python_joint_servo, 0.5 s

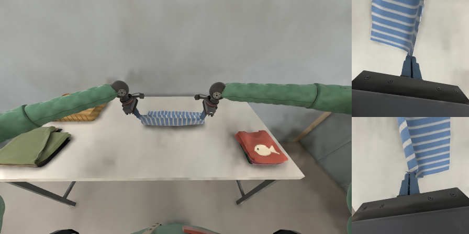R joints 91 52 -101 119 83 -66 -23, 695 -167 928, 13 21 -97, 99 -1 13, 2. L joints 70 58 -75 117 80 -79 -35, 707 243 930, 13 -21 -97, -99 2 -13, 2. Torso joints 667. Base. Head 0 42. Camera 146 1 1432, 74 0 -68, 0 -100 0
right.servo_j([1.594, 0.915, -1.765, 2.072, 1.451, -1.158, -0.396])
right.gripper.move(0.002)
left.servo_j([1.227, 1.019, -1.309, 2.042, 1.397, -1.371, -0.609])
left.gripper.move(0.002)
torso.move(0.667)
base.move(0.000, 0.000, 0.000)
head.move(0.001, 0.734)

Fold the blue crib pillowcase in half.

right.servo_j([1.596, 0.860, -1.768, 1.910, 1.607, -1.195, -0.500])
right.gripper.move(0.000)
left.servo_j([1.269, 0.905, -1.318, 1.838, 1.506, -1.459, -0.709])
left.gripper.move(0.003)
torso.move(0.665)
